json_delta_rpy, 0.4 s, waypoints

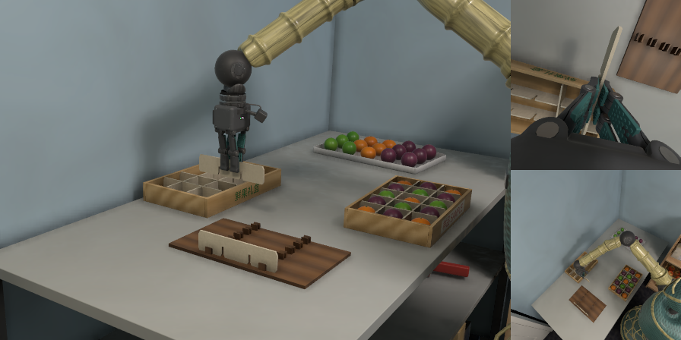R 819 -75 907, -1 0 -100, 22 97 0, 3. Base. Camera 255 1309 1321, 33 -90 -28, -94 -35 3

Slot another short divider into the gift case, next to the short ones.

{"arm": {"position": {"x": 76.1, "y": -134.9, "z": -3.2}, "rotation": {"roll": -0.2, "pitch": -0.2, "yaw": 0.0}, "grip": 0.00}}
